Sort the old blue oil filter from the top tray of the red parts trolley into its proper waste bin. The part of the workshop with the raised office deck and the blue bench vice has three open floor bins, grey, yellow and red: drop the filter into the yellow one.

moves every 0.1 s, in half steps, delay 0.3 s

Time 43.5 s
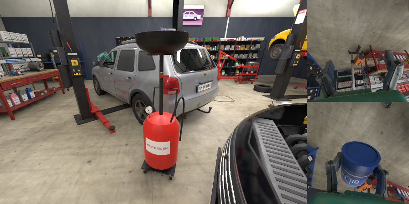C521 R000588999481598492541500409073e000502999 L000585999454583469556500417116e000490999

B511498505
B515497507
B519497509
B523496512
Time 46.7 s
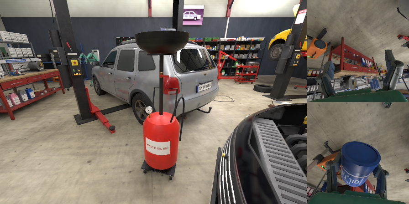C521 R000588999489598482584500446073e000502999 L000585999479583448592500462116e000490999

B565490532
B563490531
B560491529
B557491527
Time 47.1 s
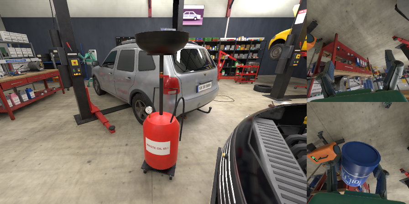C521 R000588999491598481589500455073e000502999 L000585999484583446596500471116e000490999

B554491526
B552492525
B548493524
B544493522
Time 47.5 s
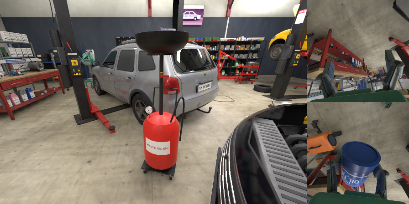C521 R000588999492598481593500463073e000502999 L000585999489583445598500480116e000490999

B540493520
B537494518
B533494516
B529495514
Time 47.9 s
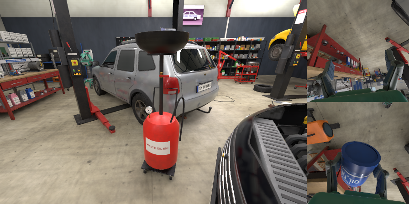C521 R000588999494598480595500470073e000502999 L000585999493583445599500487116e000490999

B525496512
B521497510
B516497508
B511498506
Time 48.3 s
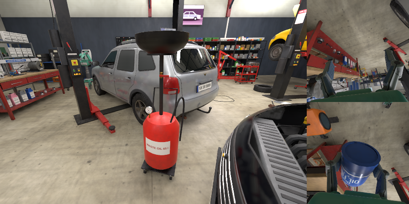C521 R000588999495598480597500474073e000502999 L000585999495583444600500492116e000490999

B507499504
hold
hold
hold
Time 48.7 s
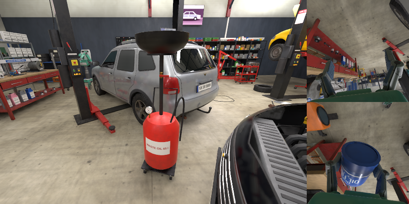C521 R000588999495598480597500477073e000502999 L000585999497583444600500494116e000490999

hold
hold
hold
B502500500
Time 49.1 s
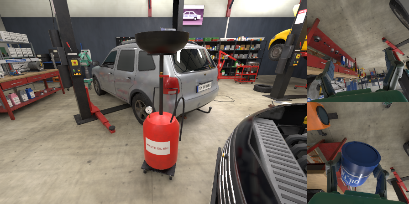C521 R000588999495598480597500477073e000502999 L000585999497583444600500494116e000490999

B505500501
B508501501
B512501502
B516501502
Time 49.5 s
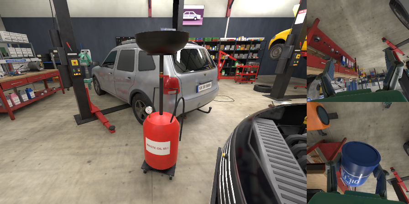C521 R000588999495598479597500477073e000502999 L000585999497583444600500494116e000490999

B519501503
B522502503
B525502503
B528502504
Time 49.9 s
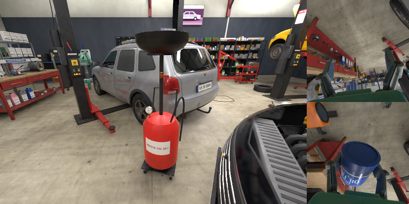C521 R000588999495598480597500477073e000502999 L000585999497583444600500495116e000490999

B532502505
B535502505
B538502505
B541503506
